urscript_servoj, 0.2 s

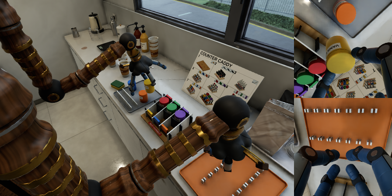R joints -27 -5 38 118 7 -100 -144, 549 -330 1056, 25 2 -97, -68 71 -16, 25, tips 0 -23 179, 22 0 178, 0 22 178, -23 0 178. L joints -66 -7 60 118 3 -95 -82, 586 234 1065, 33 1 -94, 0 100 1, 52, tips 0 36 179, 124 0 173, 1 -36 179, -124 0 173. Torso joints 668. Base. Camera 174 -486 1641, 36 67 -65, 84 -54 -9
servoj([-0.4629, -0.0803, 0.6637, 2.0619, 0.1213, -1.7471, -2.5083]) # right
rq_move(222) # right
set_thumb([0.000, -0.023, 0.179]) # right
set_index([0.022, 0.000, 0.178]) # right
set_middle([0.000, 0.022, 0.178]) # right
set_ring([-0.023, 0.000, 0.178]) # right
servoj([-1.1604, -0.1187, 1.0555, 2.0589, 0.0474, -1.6626, -1.4309]) # left
rq_move(186) # left
set_thumb([0.000, 0.036, 0.179]) # left
set_index([0.124, 0.000, 0.173]) # left
set_middle([0.001, -0.036, 0.179]) # left
set_ring([-0.124, 0.000, 0.173]) # left
set_torso([0.668])
set_base([0.000, 0.000, 0.0000])

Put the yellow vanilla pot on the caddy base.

rq_move(223) # right
set_thumb([0.000, -0.023, 0.178]) # right
set_ring([-0.022, 0.000, 0.178]) # right
servoj([-1.1861, -0.1443, 0.9577, 2.0970, 0.0323, -1.6888, -1.3109]) # left
rq_move(206) # left
set_thumb([0.000, 0.031, 0.177]) # left
set_middle([0.000, -0.028, 0.176]) # left
